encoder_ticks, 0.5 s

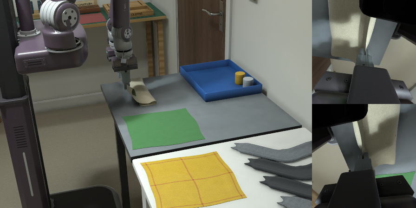R joints -31 32 40 112 0 -4 -60, 288 -53 70, 0 0 -100, 100 1 0, 2. L joints -26 48 14 130 1 -13 -65, 287 78 68, 0 0 -100, -100 0 0, 2. Torso joints 791. Base. Camera 21 -1671 766, 21 88 -43, 97 -25 -5
1695,2414,2499,3322,2052,2002,1367,2,1748,2595,2210,3529,2064,1904,1311,2,791,0,0,2048

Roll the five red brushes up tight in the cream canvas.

1692,2485,2522,3270,2049,1961,1379,1,1746,2664,2234,3479,2059,1860,1318,0,791,0,0,2048
